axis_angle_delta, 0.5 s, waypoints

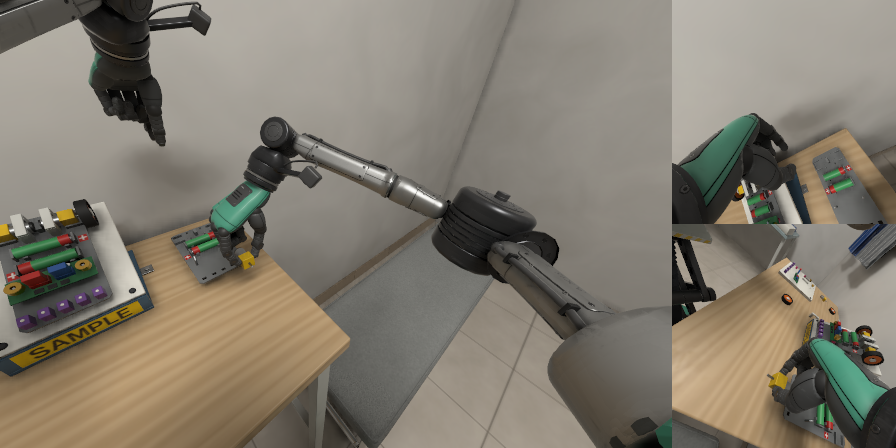R 524 -4 948, 0 1 -100, -39 92 1, 8, tips 15 30 124, 15 62 125, 7 45 63, -10 43 56, -22 41 51. L 699 115 1122, 0 0 -100, -88 -47 0, 12, tips 15 -28 124, 15 -66 125, 6 -44 74, -10 -40 66, -21 -39 59. Base. Head -20 26. Camera 166 -31 1265, 75 -31 -58, -34 -94 6

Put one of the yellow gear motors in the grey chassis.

right position: -0.5 -3.6 0.0; rotation: -0.08 0.06 -0.99 2.7; gripper: 0.0; thumb: 0.1 1.6 -0.5; index: 0.2 -1.5 -0.5; middle: 0.0 0.0 0.0; ring: 0.0 0.0 0.0; little: 0.0 0.0 0.0
left position: -0.1 -0.1 0.0; gripper: 1.2; thumb: 0.0 0.0 0.0; index: 0.1 0.0 0.0; middle: 0.0 0.0 0.0; ring: 0.0 0.0 0.0; little: 0.1 0.0 0.0
base: 0.3 1.2 2.2
